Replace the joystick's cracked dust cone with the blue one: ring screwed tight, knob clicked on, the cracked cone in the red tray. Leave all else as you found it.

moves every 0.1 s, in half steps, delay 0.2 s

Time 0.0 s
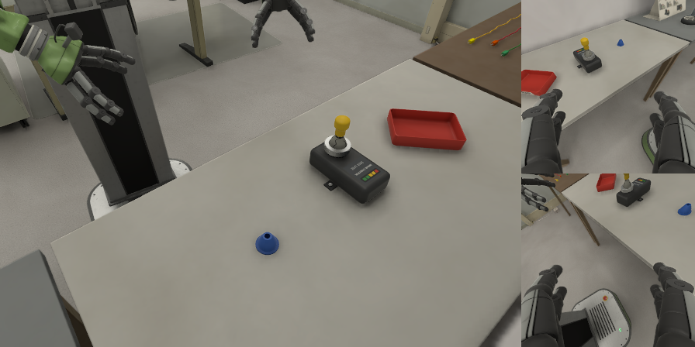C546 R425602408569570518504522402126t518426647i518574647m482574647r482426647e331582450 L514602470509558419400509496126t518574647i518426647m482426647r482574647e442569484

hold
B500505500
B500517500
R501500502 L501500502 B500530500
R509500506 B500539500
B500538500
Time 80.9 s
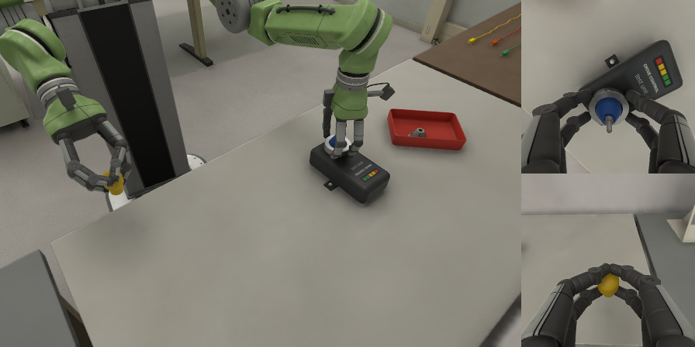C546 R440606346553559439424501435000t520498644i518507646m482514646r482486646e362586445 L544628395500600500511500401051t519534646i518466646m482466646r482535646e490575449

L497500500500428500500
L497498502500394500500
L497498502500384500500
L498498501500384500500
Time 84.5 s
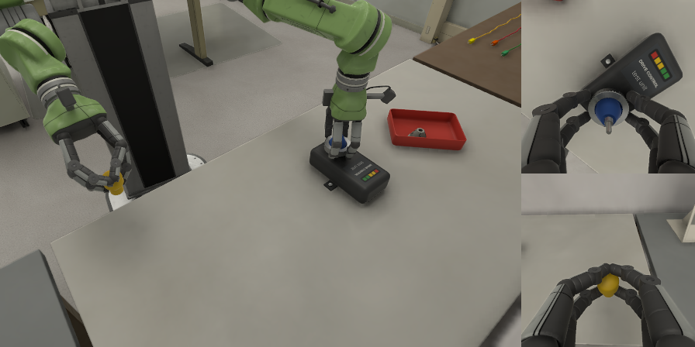C546 R440606346553559439424501435000t520498644i518507646m482514646r482486646e362586445 L544628394500600500499500400045t518531646i518470646m482468646r482532646e490558449

Lt500467486i500546477m500547477r500452477
L498498501500508500500t500467485i500546475m500548474r500451474
L498496501500546500500m500547475
L498496501500586500500t499469486m500546475
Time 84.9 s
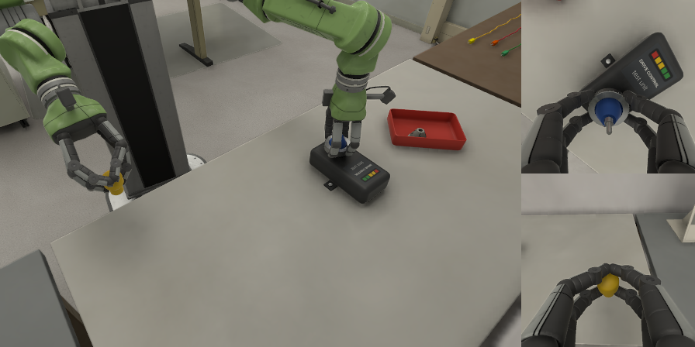C546 R440606346553559439424501435000t520498644i518507646m482514646r482486646e362586445 L544628394500600500498500400037t519527645i518474645m482472646r482529646e490558450

L498496501499604498500
L498496501499608498500
L498496504500608500500
L498496504500608500500
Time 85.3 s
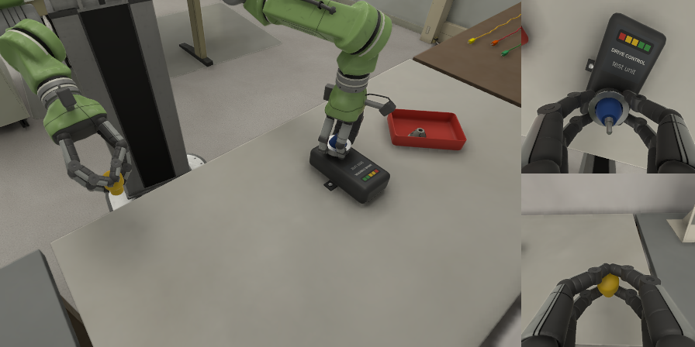C546 R440606346553559439424501435000t520498644i518507646m482514646r482486646e362586445 L544629394500600500440500420037t520527645i518474645m482472645r482529646e490560450

L498496504499610498500
L498496504499610498500
L498496504500608500500
L499496506500608500500
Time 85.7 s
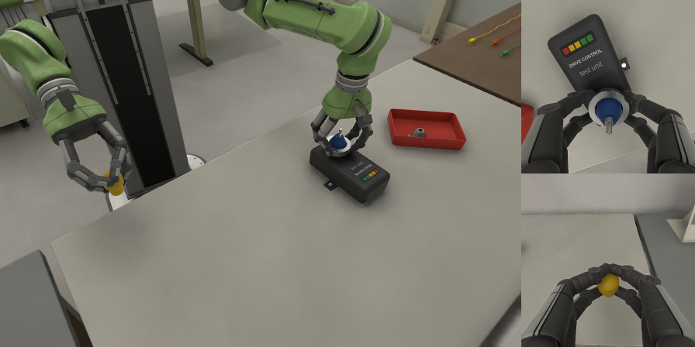C546 R440606346553559439424501435000t520498644i518507646m482514646r482486646e362586445 L544629394500600500401500489037t520527645i518474645m482472645r482529646e490562450

L499496506500608500500
L499496506500608500500
L501496504499608498500
L502496506499608498500
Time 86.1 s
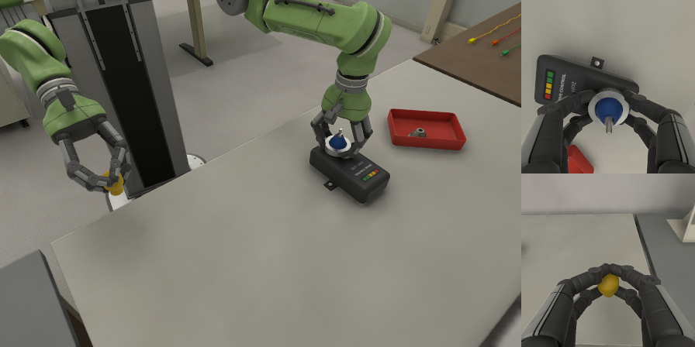C546 R439606346553559439424501435000t520498644i518507646m482514646r482486646e362586445 L543629394499600500431500573037t520527645i518474645m482472645r482529646e490566450

L502496506502608499500
L503496505502604499500
L503496505500586500500
L503496505500566500500
